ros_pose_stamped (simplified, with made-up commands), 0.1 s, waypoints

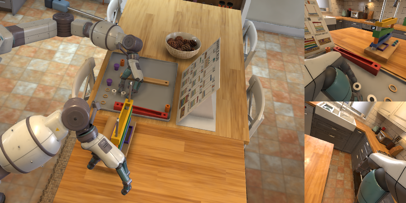R 777 -553 288, 0 0 -100, 87 -50 0, 119, tips 21 -14 152, 30 130 154, 6 130 155. L 788 186 22, -39 -42 -82, -74 67 1, 16, tips 22 -32 153, 23 -83 155, 9 -54 93. Base. Camera 816 -1385 1345, 6 75 -65, 99 3 12
right_pose: {position: {x: 0.7767, y: -0.5532, z: 0.2879}, orientation: {x: -0.865, y: -0.502, z: -0.001, w: 0.000}}
right_gripper: {position: 0.1190}
right_thumb: {thumb_x: 0.0213, thumb_y: -0.0136, thumb_z: 0.1519}
right_index: {index_x: 0.0299, index_y: 0.1296, index_z: 0.1536}
right_middle: {middle_x: 0.0058, middle_y: 0.1302, middle_z: 0.1545}
left_pose: {position: {x: 0.7877, y: 0.1862, z: 0.0219}, orientation: {x: 0.387, y: -0.872, z: 0.117, w: 0.275}}
left_gripper: {position: 0.0155}
left_thumb: {thumb_x: 0.0218, thumb_y: -0.0325, thumb_z: 0.1531}
left_index: {index_x: 0.0231, index_y: -0.0829, index_z: 0.1549}
left_middle: {middle_x: 0.0087, middle_y: -0.0538, middle_z: 0.0929}
base: {forward: 0.0000, left: 0.0000, turn_left: 0.000}

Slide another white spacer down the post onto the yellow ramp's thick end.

right_pose: {position: {x: 0.7767, y: -0.5534, z: 0.2877}, orientation: {x: -0.865, y: -0.502, z: -0.003, w: 0.001}}
right_thumb: {thumb_x: 0.0212, thumb_y: -0.0135, thumb_z: 0.1519}
left_pose: {position: {x: 0.7878, y: 0.1856, z: 0.0207}, orientation: {x: 0.388, y: -0.873, z: 0.118, w: 0.272}}
left_gripper: {position: 0.0147}
left_thumb: {thumb_x: 0.0209, thumb_y: -0.0340, thumb_z: 0.1531}
left_index: {index_x: 0.0231, index_y: -0.0808, index_z: 0.1549}
left_middle: {middle_x: 0.0087, middle_y: -0.0536, middle_z: 0.0926}
base: {forward: 0.0000, left: 0.0002, turn_left: 0.000}
